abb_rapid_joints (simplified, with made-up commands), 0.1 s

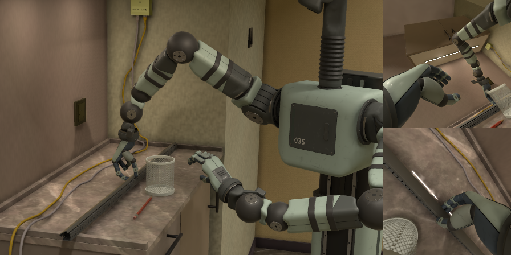R joints 133 23 -61 104 -33 -21 19, 308 -533 34, -24 45 -86, 43 -75 -51, 19, tips 13 24 105, 20 55 106, 6 56 105, -8 35 50. L joints 62 22 88 94 -22 -30 -96, 398 -166 154, -21 -94 -25, -16 29 -94, 36, tips 12 -15 104, 17 -64 105, 3 -63 106, -10 -64 102. Torso joints 699. Camera 1569 872 609, -72 -66 -22, -68 73 2
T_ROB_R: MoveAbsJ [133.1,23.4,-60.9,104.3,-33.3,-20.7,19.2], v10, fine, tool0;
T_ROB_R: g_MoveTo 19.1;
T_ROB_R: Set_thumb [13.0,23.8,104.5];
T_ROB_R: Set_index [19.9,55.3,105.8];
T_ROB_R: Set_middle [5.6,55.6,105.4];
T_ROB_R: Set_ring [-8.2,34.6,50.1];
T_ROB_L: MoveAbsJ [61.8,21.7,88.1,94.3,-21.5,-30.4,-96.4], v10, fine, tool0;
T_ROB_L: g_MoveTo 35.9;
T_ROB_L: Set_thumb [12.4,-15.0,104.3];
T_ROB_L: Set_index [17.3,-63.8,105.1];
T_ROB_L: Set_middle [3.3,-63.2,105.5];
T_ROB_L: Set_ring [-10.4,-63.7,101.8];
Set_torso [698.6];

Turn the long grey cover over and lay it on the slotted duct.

T_ROB_R: MoveAbsJ [133.6,20.5,-61.4,110.1,-31.8,-12.6,18.1], v300, fine, tool0;
T_ROB_R: g_MoveTo 4.3;
T_ROB_R: Set_thumb [13.0,27.1,103.4];
T_ROB_R: Set_index [19.0,52.5,104.9];
T_ROB_R: Set_middle [5.6,53.6,104.5];
T_ROB_R: Set_ring [-8.2,34.6,51.1];
T_ROB_L: g_MoveTo 36.5;
T_ROB_L: Set_thumb [12.5,-14.3,104.4];
T_ROB_L: Set_index [17.2,-63.9,105.0];
T_ROB_L: Set_middle [3.4,-63.3,105.6];
T_ROB_L: Set_ring [-10.3,-63.7,101.8];
